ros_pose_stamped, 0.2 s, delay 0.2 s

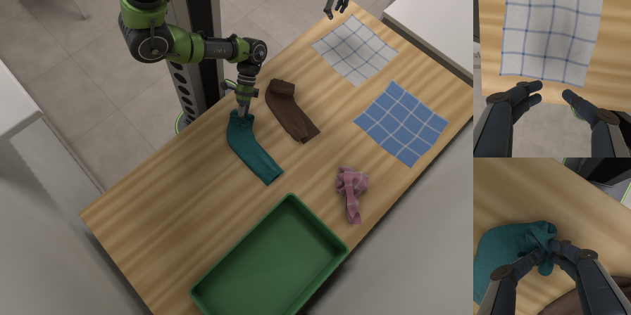R 207 -168 807, 3 -10 -99, -31 94 -11, 0, tips 0 -16 144, 12 1 146, -12 0 146. L 321 331 904, 21 2 -98, -28 -96 -8, 30, tips 0 24 145, 12 -23 146, -12 -23 146. Base. Camera 441 -624 1750, -16 29 -94, 86 51 1
right_pose: {position: {x: 0.2070, y: -0.1679, z: 0.8073}, orientation: {x: -0.158, y: 0.986, z: -0.054, w: 0.006}}
right_gripper: {position: 0.0001}
right_thumb: {thumb_x: 0.0000, thumb_y: -0.0163, thumb_z: 0.1441}
right_index: {index_x: 0.0115, index_y: 0.0014, index_z: 0.1455}
right_middle: {middle_x: -0.0115, middle_y: 0.0003, middle_z: 0.1460}
left_pose: {position: {x: 0.3207, y: 0.3308, z: 0.9039}, orientation: {x: -0.984, y: 0.145, z: -0.103, w: 0.023}}
left_gripper: {position: 0.0304}
left_thumb: {thumb_x: 0.0000, thumb_y: 0.0243, thumb_z: 0.1452}
left_index: {index_x: 0.0115, index_y: -0.0231, index_z: 0.1463}
left_middle: {middle_x: -0.0115, middle_y: -0.0233, middle_z: 0.1464}
base: {forward: 0.0000, left: 0.0000, turn_left: 0.000}

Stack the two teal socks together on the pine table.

right_pose: {position: {x: 0.2090, y: -0.1746, z: 0.8261}, orientation: {x: -0.163, y: 0.983, z: 0.077, w: -0.014}}
right_gripper: {position: 0.0000}
right_thumb: {thumb_x: 0.0000, thumb_y: 0.0065, thumb_z: 0.1332}
right_index: {index_x: 0.0115, index_y: -0.0160, index_z: 0.1355}
right_middle: {middle_x: -0.0115, middle_y: -0.0177, middle_z: 0.1356}
left_pose: {position: {x: 0.3205, y: 0.3308, z: 0.9040}, orientation: {x: -0.984, y: 0.145, z: -0.103, w: 0.023}}
left_gripper: {position: 0.0301}
left_thumb: {thumb_x: 0.0000, thumb_y: 0.0240, thumb_z: 0.1452}
left_index: {index_x: 0.0115, index_y: -0.0229, index_z: 0.1462}
left_middle: {middle_x: -0.0115, middle_y: -0.0236, middle_z: 0.1465}
